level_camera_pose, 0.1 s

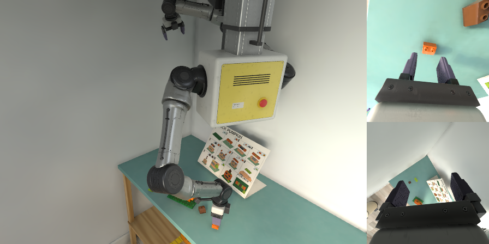R -51 141 1421, 12 85 52, 91 -30 28, 94. L 180 887 785, 0 100 0, 35 0 94, 46. Base. Camera 947, 1 44 90, 100 -2 0
R487535605512585552591470528094 L545722446500600500535500594046 B500500500

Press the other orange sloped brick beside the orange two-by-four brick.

L545724446
